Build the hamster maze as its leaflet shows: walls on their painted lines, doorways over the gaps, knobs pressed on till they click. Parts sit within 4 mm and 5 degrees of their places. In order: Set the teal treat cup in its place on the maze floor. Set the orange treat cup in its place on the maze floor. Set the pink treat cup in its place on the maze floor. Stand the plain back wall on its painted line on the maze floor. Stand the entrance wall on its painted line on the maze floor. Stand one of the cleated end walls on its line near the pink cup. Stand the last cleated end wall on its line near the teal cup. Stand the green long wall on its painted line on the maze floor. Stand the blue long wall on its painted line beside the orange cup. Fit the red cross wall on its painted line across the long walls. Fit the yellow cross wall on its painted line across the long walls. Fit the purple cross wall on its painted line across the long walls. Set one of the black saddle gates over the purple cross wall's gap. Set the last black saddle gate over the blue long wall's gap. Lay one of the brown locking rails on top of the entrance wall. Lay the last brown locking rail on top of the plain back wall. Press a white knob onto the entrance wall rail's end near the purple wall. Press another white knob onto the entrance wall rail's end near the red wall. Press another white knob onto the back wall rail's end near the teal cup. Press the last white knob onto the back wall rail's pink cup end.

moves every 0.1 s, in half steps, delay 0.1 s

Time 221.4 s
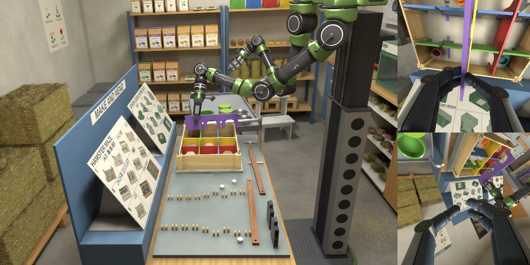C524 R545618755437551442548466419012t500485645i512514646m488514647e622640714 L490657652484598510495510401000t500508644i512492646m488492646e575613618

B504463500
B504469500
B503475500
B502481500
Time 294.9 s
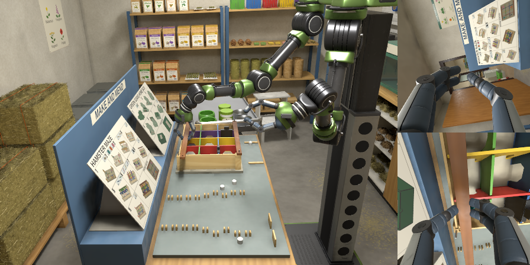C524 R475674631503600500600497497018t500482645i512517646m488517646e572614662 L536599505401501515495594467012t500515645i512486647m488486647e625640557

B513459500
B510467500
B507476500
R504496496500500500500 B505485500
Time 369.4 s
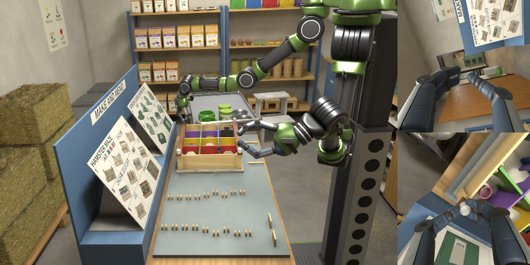C524 R471680698508599492568489428007t500488643i512512646m488511645e561610661 L528599455401500516495594467012t500515645i512486647m488486647e617640507

R504492499t500501500i500499500m500499500
Rt500499500i500501500m500501500
R503490500t500498500i500502500m500503500
R503486500t500498499i500503499m500504500
R503476500t500495500i500509499m500507500
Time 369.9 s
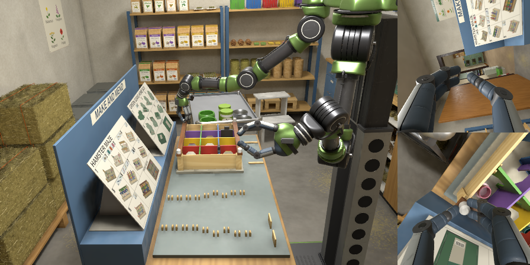C524 R472679698508599492568489428013t500484644i512514647m488514645e561610661 L528599455401500516495594467012t500515645i512486647m488486647e617640507

R503462500t500492501i500510500m500509501
R503452500i500507500m500507501
R503454500t500496501m500504501
R503466500t500499501
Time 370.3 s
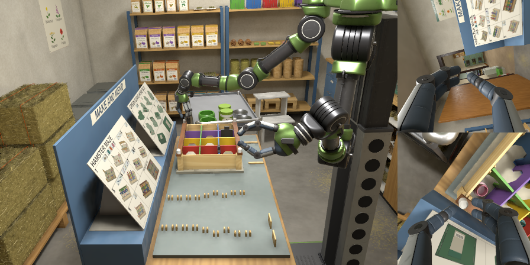C524 R472673698508599492568489428029t500477644i512523646m488522646e561611661 L529599455401500516495594467012t500515645i512486647m488486647e617640507

R503480500
Rt500500501
hold
hold
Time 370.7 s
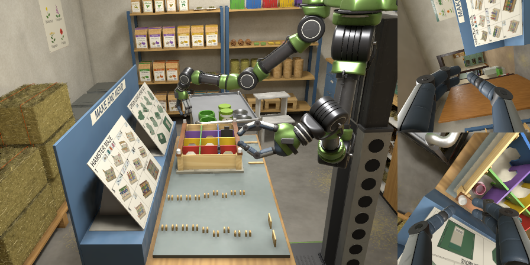C524 R472669698508599492568489428030t500476646i512523646m488523646e561611661 L528599455401500516495594467012t500515645i512486647m488486647e617640507

hold
R511496509494504503500
R523490519490510507500
R548480540480516514500
R571468552473522520500
R597454559465524527500
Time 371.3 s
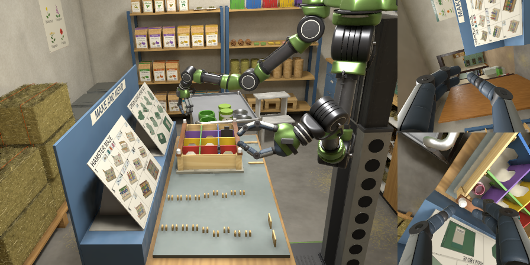C524 R475668701504599486565487425030t500476646i512523646m488523646e565614663 L528599455401500516495594467012t500515645i512486647m488486647e617640507

R616440556461524531500
R627428545462520533500
R631422531468516533500
R631418514472510532500
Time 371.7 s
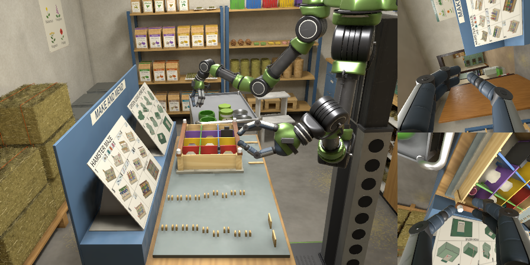C524 R496657711480591464556480420030t500476646i512523646m488523646e587627669 L529599455401500516495594467012t500515645i512486647m488486647e617640507

R630418498476506530500
R628418484481502529500
R627420474485498528500
R624420463489496524500
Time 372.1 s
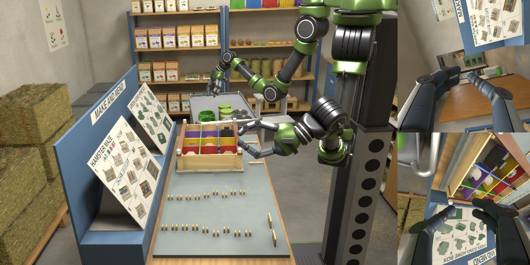C524 R515644711464581454556480420030t500476646i512523646m488523646e599633667 L529599455401500516495594467012t500515645i512486647m488486647e617640507

R622424454492494524500
R609432449495492521500
R593444450497492517500
R569458460498494510500
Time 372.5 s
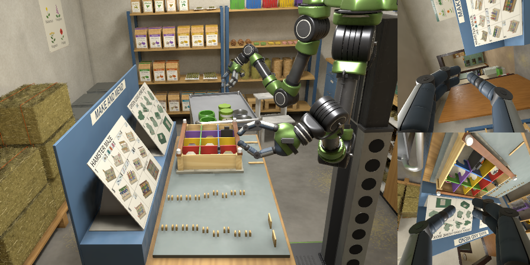C524 R538629703452572449562486422030t500476646i512523646m488523646e614639660 L529599455401500516495594467012t500515645i512486647m488486647e617640507

R545474472498496507500
R522486485
hold
hold
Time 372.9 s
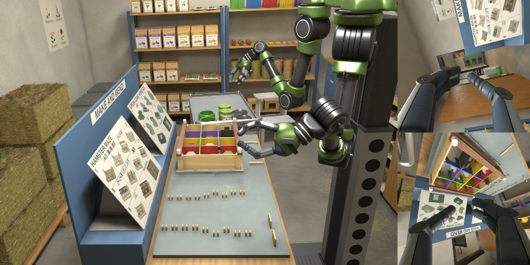C524 R545624698450570448564489424030t500476646i512523646m488523646e617640658 L528599455401500516495594467012t500515645i512486647m488486647e616640507

hold
R504500502
hold
hold
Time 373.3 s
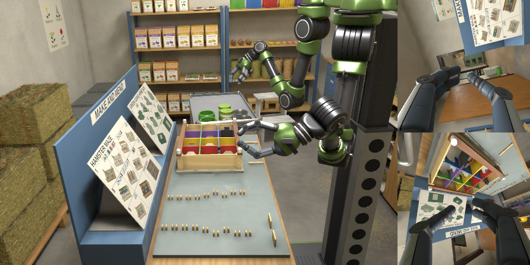C524 R546624698450569448564488424030t500476646i512523646m488523646e617640658 L528599455401500516495594467012t500515645i512486647m488486647e617640507

hold
hold
hold
hold
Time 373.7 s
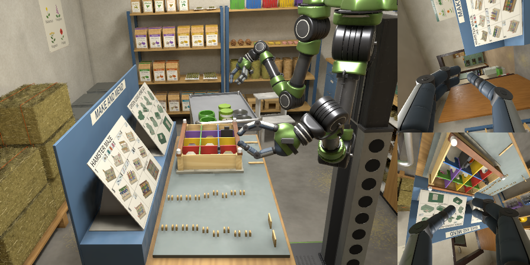C524 R546624698450569448564488424030t500476646i512523646m488523646e617640658 L529599455401500516495594467012t500515645i512486647m488486647e617640507

hold
hold
hold
hold
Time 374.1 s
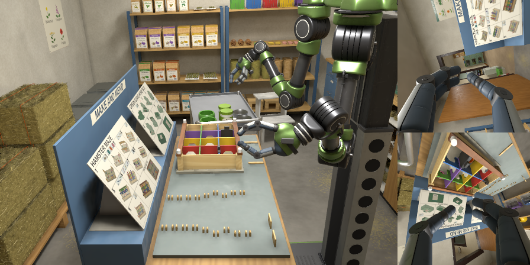C524 R546624698450569448564488424030t500476646i512523646m488523646e617640658 L529599455401500516495594467012t500515645i512486647m488486647e617640507

done
